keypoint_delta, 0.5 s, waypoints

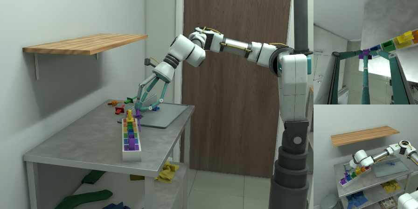R -63 383 1308, -55 79 -28, 54 59 60, 12, tips 0 -17 199, 12 10 199, -4 2 196. Base. Camera 567, 0 27 96, 100 -1 0

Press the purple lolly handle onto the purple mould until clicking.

R504502423471488547445465545t500508498i493488496m499502501 B500500500
